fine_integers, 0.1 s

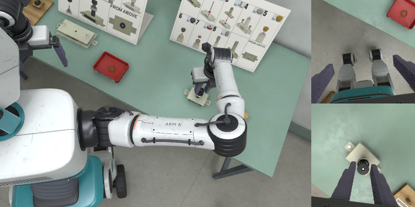R 234 -600 87, 0 0 -100, 0 -100 0, 31. L 302 -39 285, 0 0 -100, 0 -100 0, 128. Base. Camera -147 -298 1044, 34 -10 -94, -14 -99 6
23359,-59974,8730,31399,-26,39,3147,30216,-3855,28502,-31415,3,9,12800,0,0,0

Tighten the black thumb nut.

23384,-59950,8738,30832,5967,43,3146,30218,-3849,28510,-31416,1,10,12800,-18,-2,-2
